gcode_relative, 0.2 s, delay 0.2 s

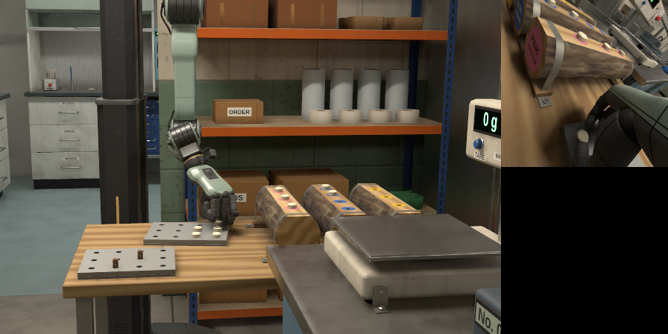R 205 -380 820, -1 0 -100, 71 -71 -1, 15, tips 22 32 129, 23 80 131, 8 52 89, -13 49 80. Base. Camera 294 -2102 1302, 0 98 -18, 100 0 1

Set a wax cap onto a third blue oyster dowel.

G91 G1 X0.3 Y-0.4 Z-0.5 A0.0 B0.0 C0.0 S8.1
M100 (thumb) 0.1 2.1 0.1
M100 (index) 0.3 -3.0 -0.3
